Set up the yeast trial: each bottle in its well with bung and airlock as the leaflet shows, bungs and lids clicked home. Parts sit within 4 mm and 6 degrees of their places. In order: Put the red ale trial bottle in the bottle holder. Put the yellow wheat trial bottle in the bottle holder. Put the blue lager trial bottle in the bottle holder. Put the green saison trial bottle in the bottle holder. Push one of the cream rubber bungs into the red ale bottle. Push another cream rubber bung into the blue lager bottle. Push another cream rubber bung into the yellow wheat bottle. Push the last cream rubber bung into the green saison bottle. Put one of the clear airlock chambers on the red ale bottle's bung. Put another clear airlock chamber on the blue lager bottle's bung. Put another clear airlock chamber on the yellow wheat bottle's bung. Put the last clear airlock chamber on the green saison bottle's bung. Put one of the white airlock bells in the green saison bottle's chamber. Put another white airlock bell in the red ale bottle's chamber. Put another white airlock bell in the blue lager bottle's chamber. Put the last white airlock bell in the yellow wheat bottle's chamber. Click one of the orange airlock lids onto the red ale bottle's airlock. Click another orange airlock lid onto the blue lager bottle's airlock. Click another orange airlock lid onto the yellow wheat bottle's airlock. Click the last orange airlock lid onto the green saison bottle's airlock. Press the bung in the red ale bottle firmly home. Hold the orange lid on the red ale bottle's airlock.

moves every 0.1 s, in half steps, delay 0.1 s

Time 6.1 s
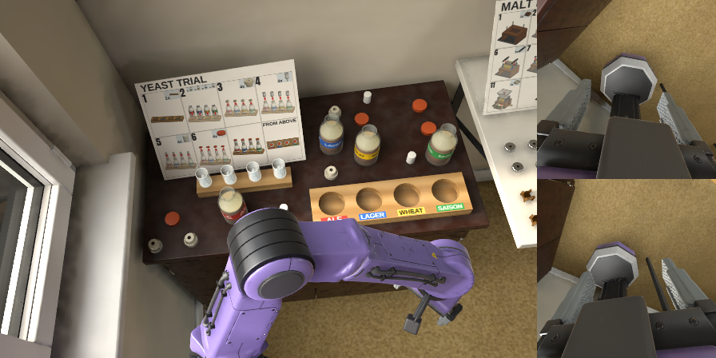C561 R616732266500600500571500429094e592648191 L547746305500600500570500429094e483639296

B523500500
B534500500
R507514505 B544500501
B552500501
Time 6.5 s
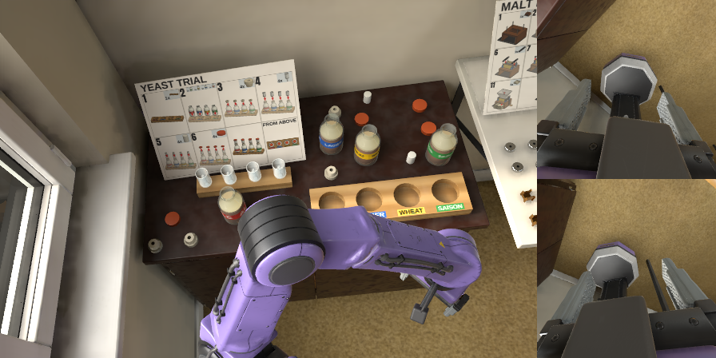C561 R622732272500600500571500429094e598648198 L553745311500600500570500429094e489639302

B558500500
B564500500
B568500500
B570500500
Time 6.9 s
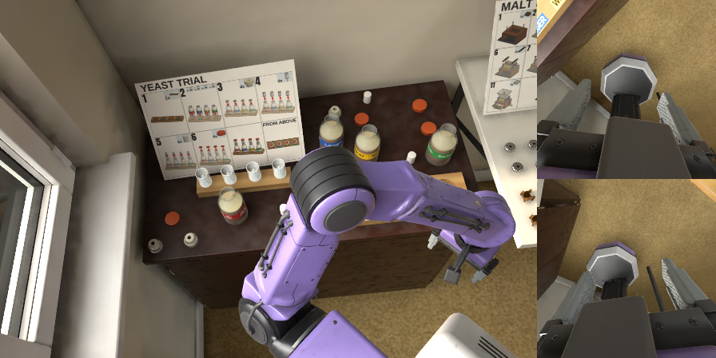C561 R639732289500600500571500429094e615648215 L570746328500600500570500429094e505639319

B570500500
B569500500
B565500500
B560500500
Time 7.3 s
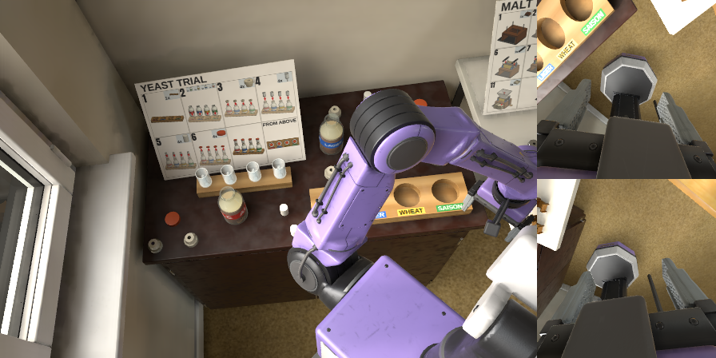C561 R660732310500600500571500429094e635648235 L591746349500600500570500429094e526639339

B554500500
B546500500
B537500500
B527500500
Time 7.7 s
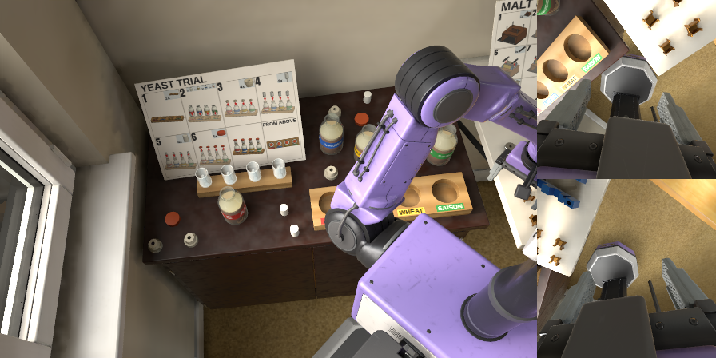C561 R677732326500600500571500429094e652648252 L607746365500600500570500429094e542639356

B516500500
B506500501
B500500507
B499500516
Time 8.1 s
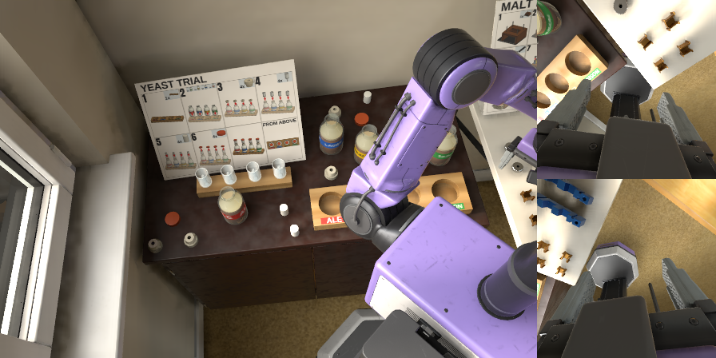C561 R682732332500600499571500429094e657648257 L613746371499600499570500429094e548639361

B500500527
B500500537
R500512506 L500512506 B500500547
B500500555
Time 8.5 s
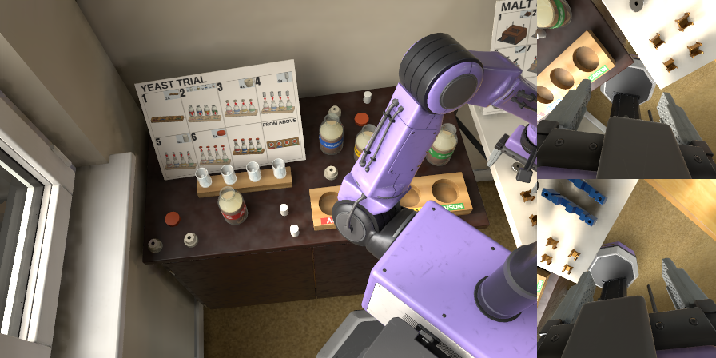C561 R678732340500600500576500434094e659648264 L606746374500600500575500434094e542639360

B500500563
R497508500 L497508500 B500500569
B500500575
R500510503 L498510501 B500500579
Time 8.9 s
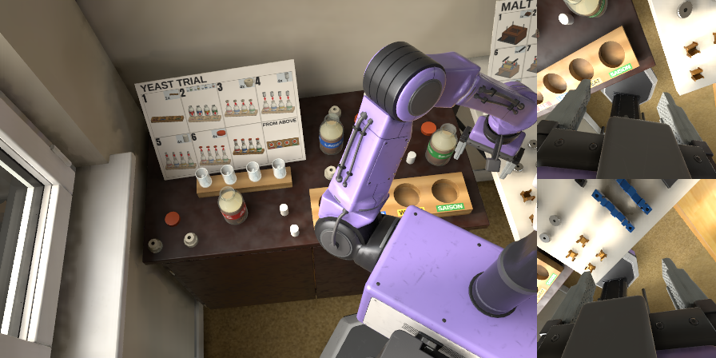C561 R665732361500600500586500449094e660648283 L589746382500600500586500448094e529639357

B500500582
B500500583
B500500584
B500500583
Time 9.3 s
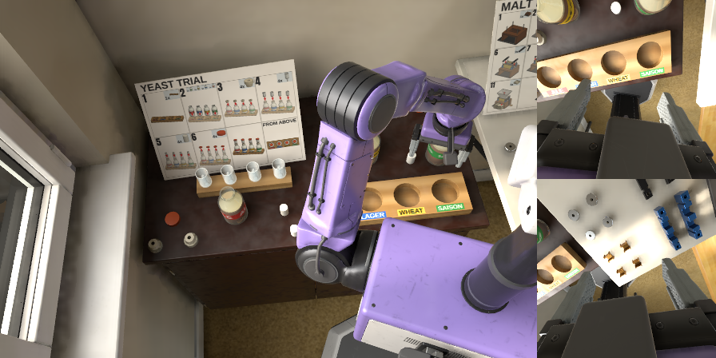C561 R644732386500600500596500470094e657648308 L564746388500600500595500470094e512639349

B500500580
B500500576
B500500571
B500500564
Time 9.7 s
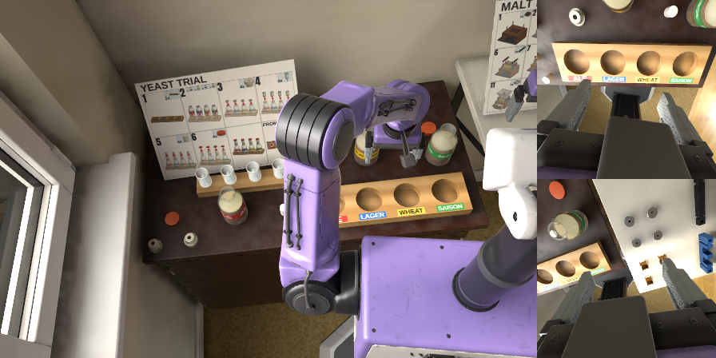C561 R614732405500600500600500496094e645648336 L537746386500600500600500496094e494639334

B500500557
R502510499 B500500549
B500500540
L503510500 B500500530
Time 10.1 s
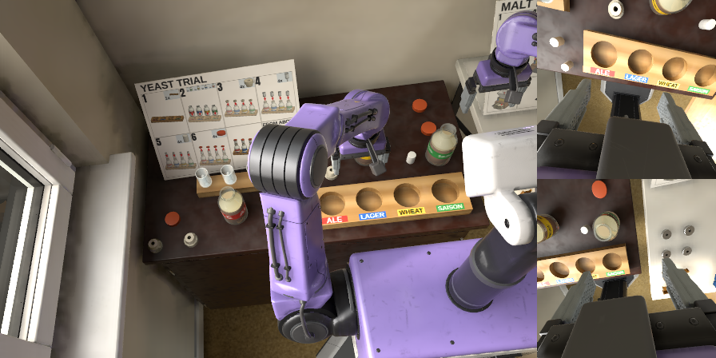C561 R593732413500600500599500512094e636648349 L520746382500600500599500512094e487639325

B500500519
R504510499 B500500509
L503510500
hold
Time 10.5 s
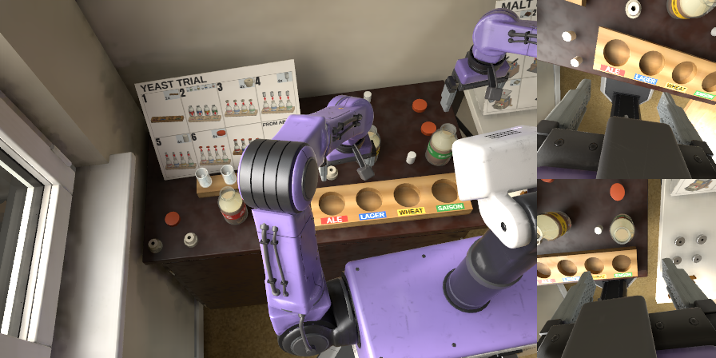C561 R587732415500600500599500517094e634648352 L515746381500600500599500517094e486639322

hold
hold
hold
R500502500 L489504499
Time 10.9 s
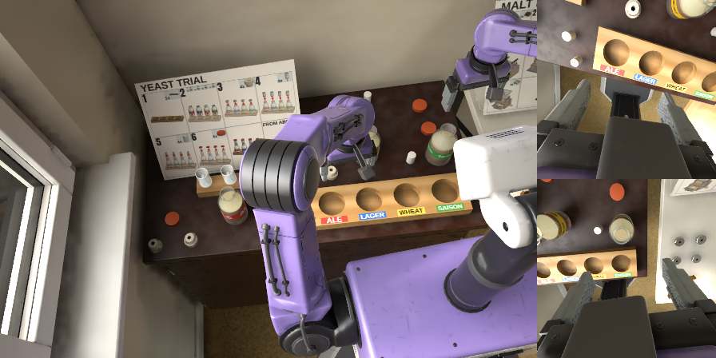C561 R587732415500600500599500517094e634648352 L516746381500600500599500517094e486639323

L473504499500498500500
L445508499500496500500
L419516500500494500500
L398518500500492500500
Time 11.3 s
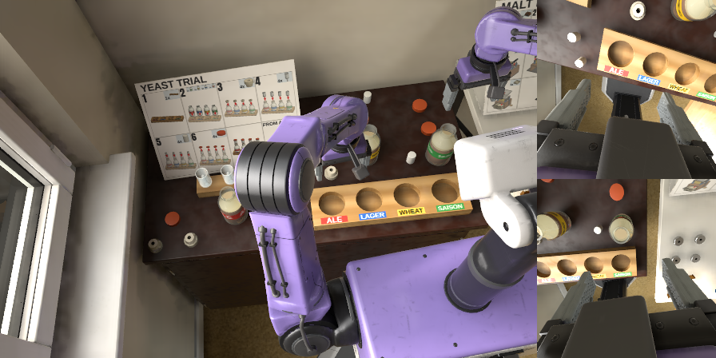C561 R588731414500600500599500517094e634648351 L509745381500600500598500518094e481639321

L385520500500490500500
L379520499500488500500
L379520499501488502500e440510485
L379520499500488503500
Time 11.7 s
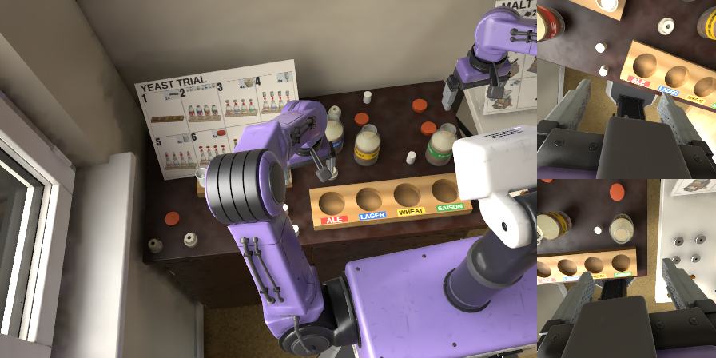C561 R588731415500600500599500517094e634648351 L488747381501600500597499524094e471640318

L378520501500488503500
L377520499498488501500
L377520499501490502500
L377520499501490502500
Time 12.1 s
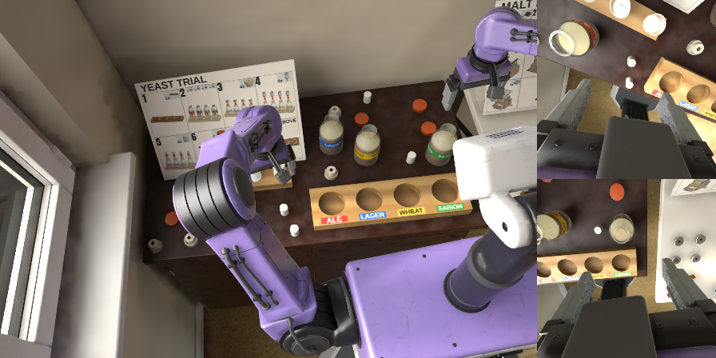C561 R588731415500600500599500517094e634648351 L469749381501600500595499531094e463642316

L381522501501490502500
L399536501498492501500e456530503
L423552499498494501500e462532514
L456556500e476526518
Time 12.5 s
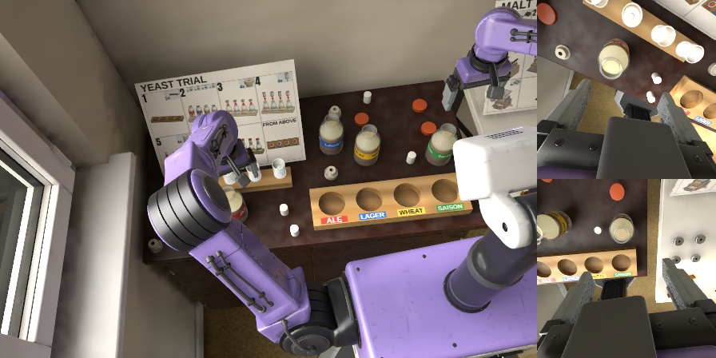C561 R588731414500600500599500517094e634648351 L447752380501600500593499536094e454646315

L483548501e489516517
L497532500
hold
hold
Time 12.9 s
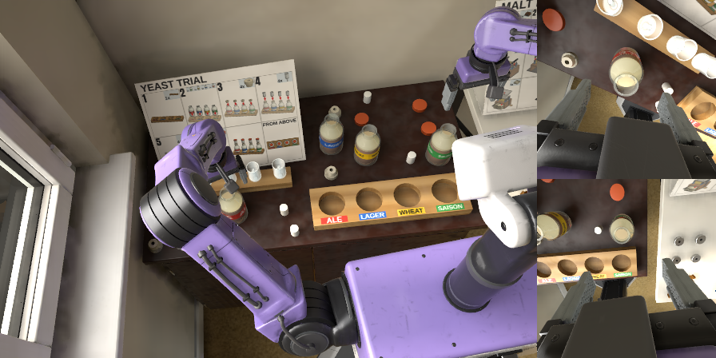C561 R587731415500600500599500517094e634648351 L442759381501600499593500538094e450650318

hold
hold
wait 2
L500514500
L500518500
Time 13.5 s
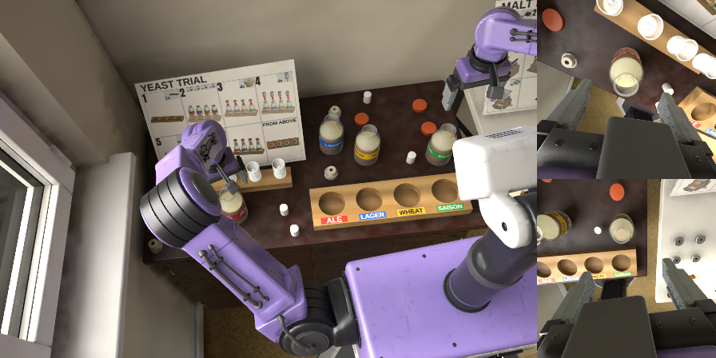C561 R588731415500600500599500517094e634648351 L442759380500600500593500538094e450650318

L500518500
hold
hold
L500512500
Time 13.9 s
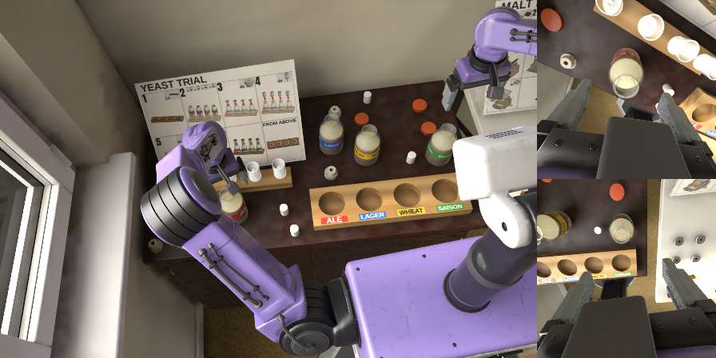C561 R587731415500600500599500517094e634648351 L442760381500600500593500538094e450651318

L500520497
L500532497
L500554497501500502500
L502572499
